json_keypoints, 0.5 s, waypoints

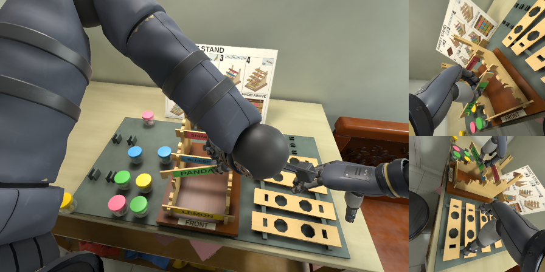R 421 -140 937, 0 0 -100, 26 97 0, 96, tips 15 -12 123, 21 106 124, 4 106 125, -13 107 122, -28 104 102. L 393 106 979, -11 34 -93, -96 -27 2, 0, tips 16 -42 124, 23 -59 125, 6 -54 125, -10 -43 56, -22 -42 51. Base. Head 22 46. Camera 124 30 1374, 64 26 -72, 38 -93 0
{"right": {"points": [420.6, -140.5, 1057.2, 405.8, -196.4, 937.1, 435.7, -84.3, 937.3], "thumb": [15.0, -12.1, 123.0], "index": [21.1, 105.9, 123.9], "middle": [3.9, 106.3, 125.3], "ring": [-12.5, 106.7, 121.6], "little": [-28.2, 104.4, 102.2]}, "left": {"points": [406.0, 65.5, 1091.1, 383.0, 103.5, 979.1, 402.2, 108.8, 978.8], "thumb": [15.9, -42.0, 123.8], "index": [23.4, -58.9, 124.7], "middle": [6.3, -54.5, 124.8], "ring": [-10.2, -42.6, 55.6], "little": [-21.9, -41.9, 51.1]}, "base": [0.0, 0.0, 0.000], "head": [0.385, 0.803]}

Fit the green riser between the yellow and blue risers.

{"right": {"points": [420.9, -140.2, 1057.2, 406.1, -196.1, 937.1, 436.0, -84.0, 937.3], "thumb": [14.9, -12.0, 123.1], "index": [21.0, 106.2, 124.7]}, "left": {"points": [400.5, 62.0, 1052.1, 380.5, 101.6, 940.2, 400.0, 106.0, 940.0], "thumb": [13.9, -51.0, 119.8], "index": [22.6, -55.4, 123.5], "middle": [5.5, -46.8, 120.9], "ring": [-10.4, -42.9, 55.3], "little": [-21.3, -41.5, 51.5]}}
